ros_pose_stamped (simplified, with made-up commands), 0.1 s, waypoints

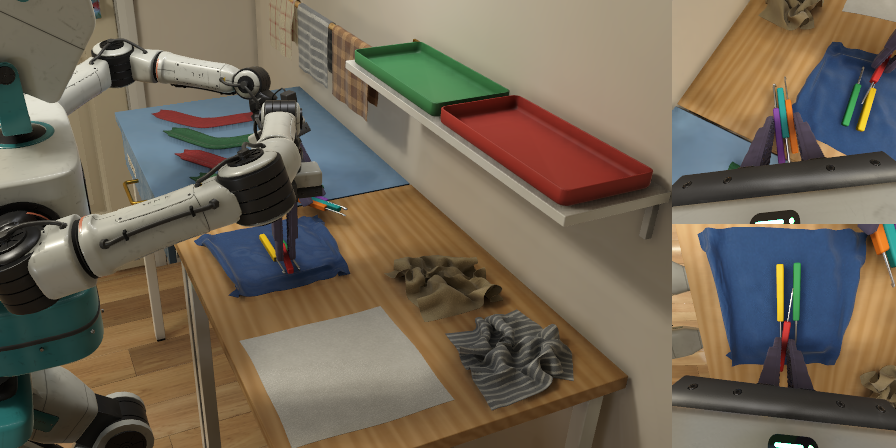R 470 -27 823, 0 0 -100, 99 -16 0, 10. L 592 150 828, 30 -48 -82, -85 -52 -1, 33. Base. Camera 96 -1138 1554, 34 80 -50, 92 -39 0
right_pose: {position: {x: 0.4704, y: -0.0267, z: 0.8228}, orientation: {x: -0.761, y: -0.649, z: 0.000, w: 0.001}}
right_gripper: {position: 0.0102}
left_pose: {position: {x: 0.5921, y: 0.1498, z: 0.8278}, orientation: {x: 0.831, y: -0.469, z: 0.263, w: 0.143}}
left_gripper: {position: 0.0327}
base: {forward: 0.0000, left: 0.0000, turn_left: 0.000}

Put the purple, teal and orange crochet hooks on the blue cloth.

right_pose: {position: {x: 0.4753, y: -0.0157, z: 0.8222}, orientation: {x: -0.739, y: -0.674, z: -0.001, w: 0.001}}
right_gripper: {position: 0.0071}
left_pose: {position: {x: 0.5853, y: 0.1525, z: 0.8283}, orientation: {x: 0.814, y: -0.498, z: 0.257, w: 0.154}}
left_gripper: {position: 0.0261}
